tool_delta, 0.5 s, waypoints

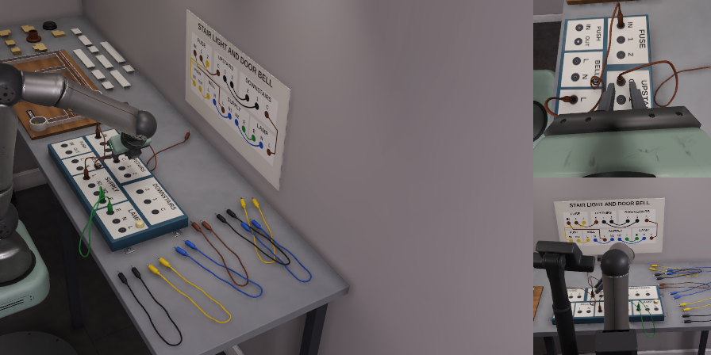R -332 1091 1552, -38 78 50, 80 0 60, 26. Base. Camera 1168, 5 59 80, 100 -9 0

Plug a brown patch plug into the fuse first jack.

R532519464466473554500 B500500500
